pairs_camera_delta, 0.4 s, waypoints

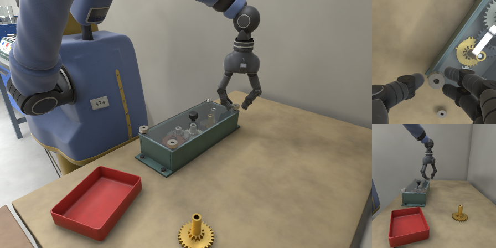R 173 -72 870, -1 88 48, -98 -10 16, 30, tips 0 -27 177, 15 25 178, -15 25 178. Base. Camera 1283, 0 -88 -48

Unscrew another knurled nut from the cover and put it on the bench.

position x=-1 y=+1 z=-1 rotation rx=-0.3 ry=+42.6 rz=+23.5 thumb thumb_x=+0 thumb_y=+0 thumb_z=+0 index index_x=+0 index_y=+0 index_z=+0 middle middle_x=+0 middle_y=-1 middle_z=+0 | base forward=+0 left=+0 turn_left=+0.0
